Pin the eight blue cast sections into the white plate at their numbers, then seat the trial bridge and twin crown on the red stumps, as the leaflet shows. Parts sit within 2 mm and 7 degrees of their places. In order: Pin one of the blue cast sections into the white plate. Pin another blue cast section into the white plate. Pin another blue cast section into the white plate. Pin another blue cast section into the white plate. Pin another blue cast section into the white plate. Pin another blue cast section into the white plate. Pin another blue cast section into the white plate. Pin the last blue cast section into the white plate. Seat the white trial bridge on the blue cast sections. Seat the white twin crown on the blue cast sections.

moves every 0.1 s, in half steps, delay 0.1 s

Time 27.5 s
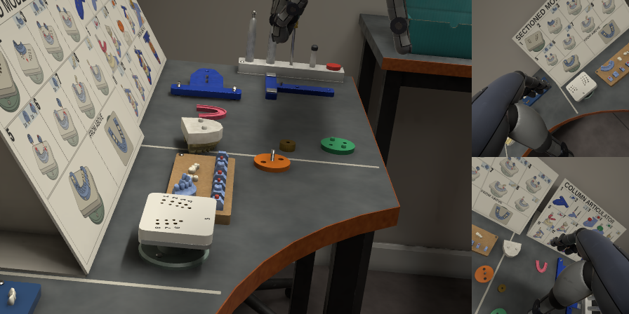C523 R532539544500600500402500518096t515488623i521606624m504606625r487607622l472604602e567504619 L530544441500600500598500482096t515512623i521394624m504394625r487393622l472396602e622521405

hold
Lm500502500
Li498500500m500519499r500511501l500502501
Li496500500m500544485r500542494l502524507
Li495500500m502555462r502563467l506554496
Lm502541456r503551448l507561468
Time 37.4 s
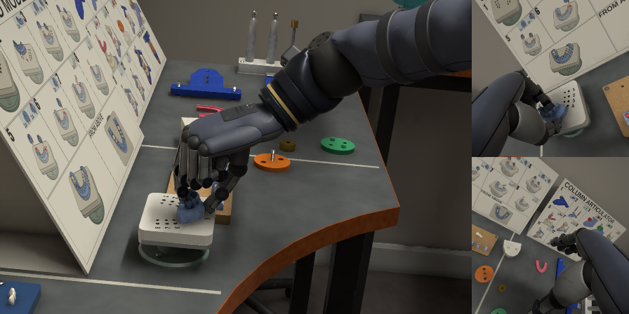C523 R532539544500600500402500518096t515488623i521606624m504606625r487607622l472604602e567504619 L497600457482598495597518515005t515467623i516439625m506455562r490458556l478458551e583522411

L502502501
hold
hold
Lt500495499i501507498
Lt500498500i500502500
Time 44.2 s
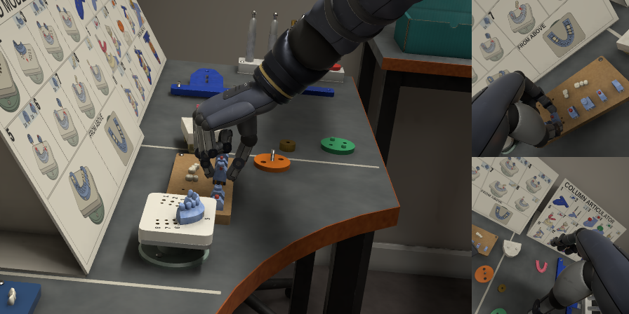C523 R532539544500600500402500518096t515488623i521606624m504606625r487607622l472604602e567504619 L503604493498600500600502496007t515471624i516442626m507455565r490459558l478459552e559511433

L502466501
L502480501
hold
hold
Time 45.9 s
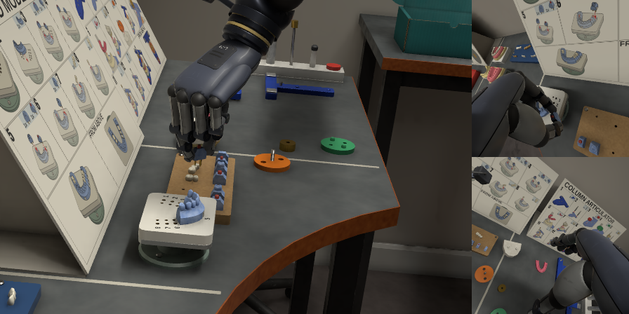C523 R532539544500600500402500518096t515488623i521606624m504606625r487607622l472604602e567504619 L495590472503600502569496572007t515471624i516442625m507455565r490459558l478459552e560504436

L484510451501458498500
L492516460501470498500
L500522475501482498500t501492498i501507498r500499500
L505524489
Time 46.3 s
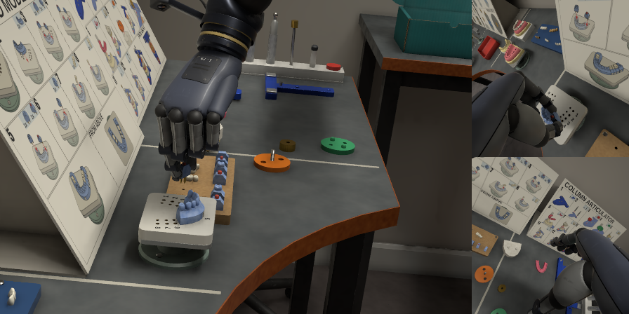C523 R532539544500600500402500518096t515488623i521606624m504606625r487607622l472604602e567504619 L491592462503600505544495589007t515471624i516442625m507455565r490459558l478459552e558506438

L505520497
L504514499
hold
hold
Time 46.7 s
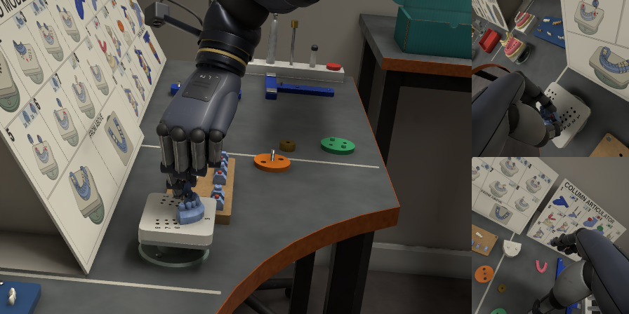C523 R532539544500600500402500518096t515488623i521606624m504606625r487607622l472604602e567504619 L492597460504600505541494591007t515471624i516442626m507455565r490458558l478459552e557508437

L500500500
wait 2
L502502501499500502500
L502504501
L502504501
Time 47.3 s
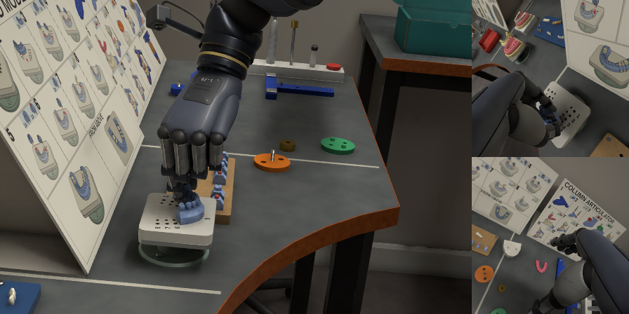C523 R532539544500600500402500518096t515488623i521606624m504606625r487607622l472604602e567504619 L493597460503600504542495591007t515471624i516442626m507455565r490458558l478459552e557508437

L500506500
L500506500
L500508500
L500508500
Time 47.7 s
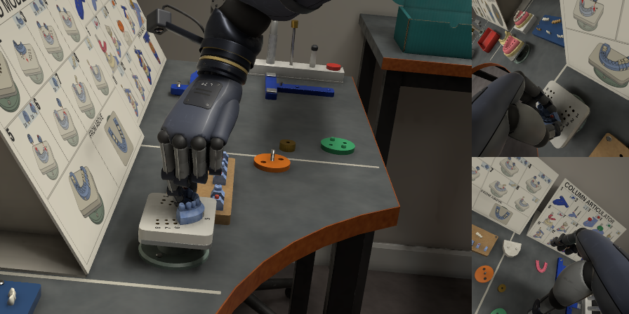C523 R532539544500600500402500518096t515488623i521606624m504606625r487607622l472604602e567504619 L493598460503600504542495591007t515471624i516442626m507455565r490458558l478459552e557508437

L500508500
L500506500
L500504500
L500502500
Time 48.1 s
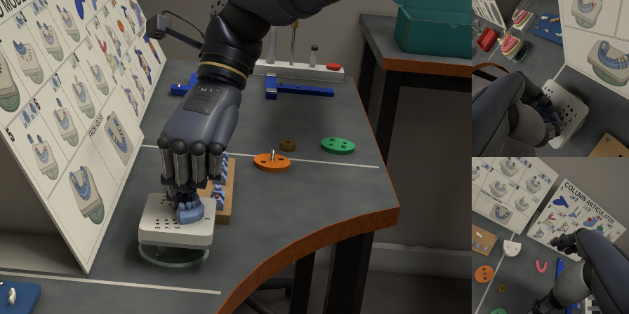C523 R532539544500600500402500518096t515488623i521606624m504606625r487607622l472604602e567504619 L493600460503600504542495591007t515471624i516442626m507455565r490458558l478459552e556509438

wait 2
Lt501496499i501504499
Lt500499500i500499500
Lt500501500i500498500
Lt500503500i499497500
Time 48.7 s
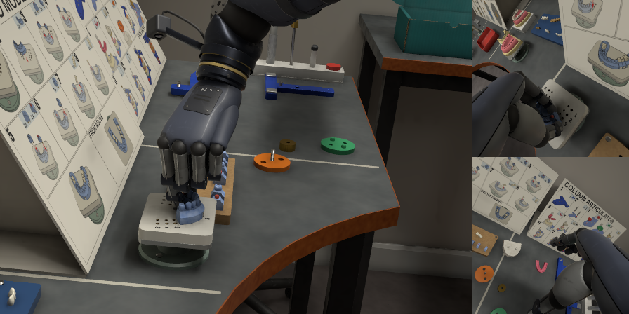C523 R532539544500600500402500518096t515488623i521606624m504606625r487607622l472604602e567504619 L493600460503600504542495591008t515472624i516442626m507455565r490458558l478459552e556509438

L500502500t500504500i499496500
Lt500505500i499490500m500500502r500500502l500500502
Lt500502500i499489500m500499504r500500503l500500503
Lt500499500i499489500m500501506r500501504l501502505
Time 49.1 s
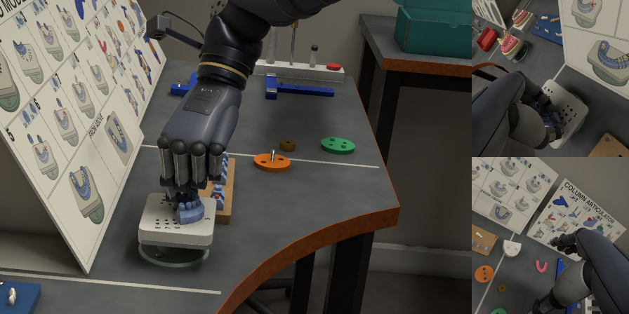C523 R532539544500600500402500518096t515488623i521606624m504606625r487607622l472604602e567504619 L493600460503600504542495591014t515476624i516439625m507455565r490458558l478459553e556509438

Lt500497500i499492500r500500504
Lm499500502r500500502l500500502
Lm499500502r500500502l500500502
Li500498501m500500502r500500502
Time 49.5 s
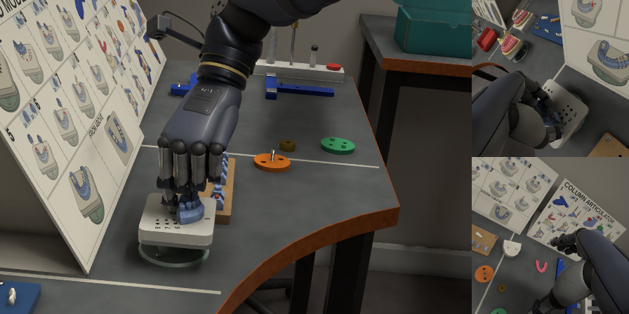C523 R532539544500600500402500518096t515488623i521606624m504606625r487607622l472604602e567504619 L493600460503600504542495591017t515474624i515429625m506456571r490458563l478460557e556509438

Li500499501m500501503
L500502500i500500501m500500502r500501501
Li500501501r500501501l500501501
L500496500
L500484500i500501500
L501466504500504500500i500502500r500500501
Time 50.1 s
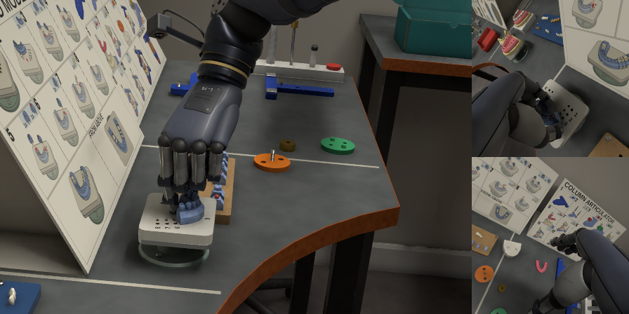C523 R532539544500600500402500518096t515488623i521606624m504606625r487607622l472604602e567504619 L493599460503600504542495591016t515474624i515430626m506456574r490460565l478461560e556509438

L502450513499508502500i500502499
L508454534499516502500
L515476559497528501500
L518494577497540501500i500501500
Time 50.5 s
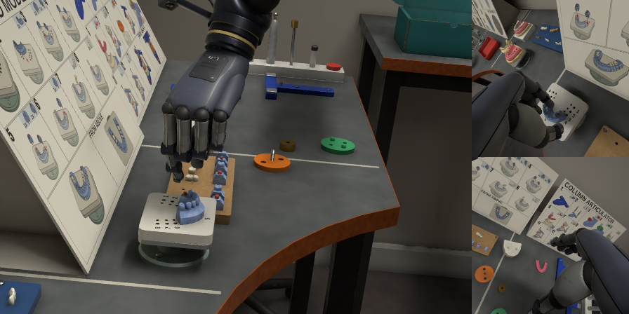C523 R532539544500600500402500518096t515488623i521606624m504606625r487607622l472604602e567504619 L494591465502600503550496587015t515474624i515432625m506456574r490460566l478461560e559505437

L518502583497548501500e492506504
L519502581497552501500e494516494
L519502575499552502500e494510498
L517500572499552502500
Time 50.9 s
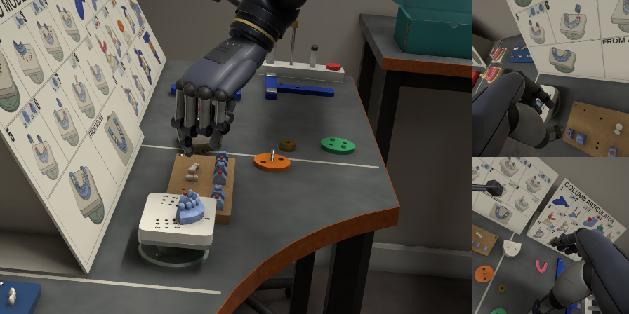C523 R532539544500600500402500518096t515488623i521606624m504606625r487607622l472604602e567504619 L498591482502600500577499564015t515474624i515432625m506456574r490460566l478461560e558505439

L517500572499552502500
L519502575499552502500
L518502577501552503500
L519512575501550503500
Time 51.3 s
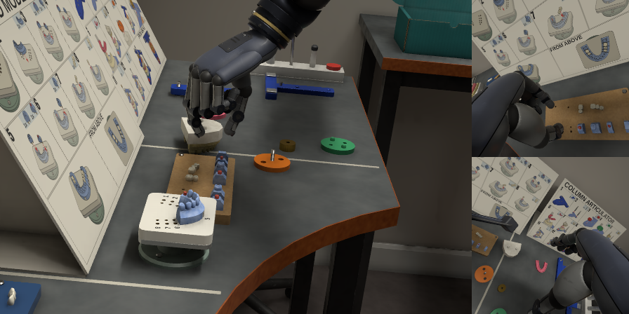C523 R532539544500600500402500518096t515488623i521606624m504606625r487607622l472604602e567504619 L501591498500600499595500530015t515474624i515432625m506456574r490460566l478461560e556504441

L518528571501546504500
L514540557501538503500
L508544534502526501500
L503540516502514501500
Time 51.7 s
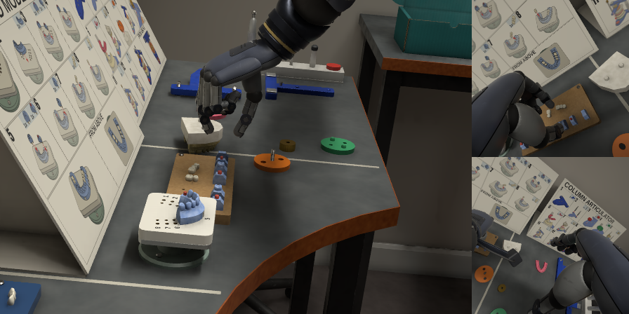C523 R532539544500600500402500518096t515488623i521606624m504606625r487607622l472604602e567504619 L504597511498600499600502500015t515474624i515432625m506456574r490460566l478461560e552506446

L501532503
L500518500
L500506500
hold
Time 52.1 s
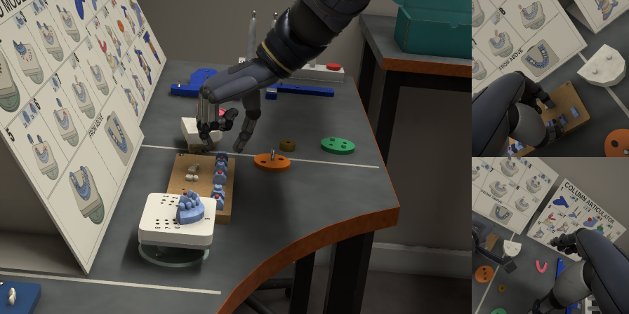C523 R532539544500600500402500518096t515488623i521606624m504606625r487607622l472604602e567504619 L504603512498600500600502496015t515474624i515432625m506456574r490460566l478461560e549510447

hold
hold
L500516500
L500530500
L500530500
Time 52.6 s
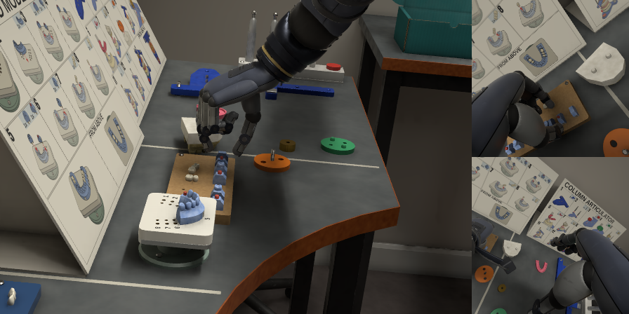C523 R532539544500600500402500518096t515488623i521606624m504606625r487607622l472604602e567504619 L504605512498600500600502496015t515474624i515432625m506456574r490460566l478461560e549511447

L498522499
L500514500
L500510500
hold
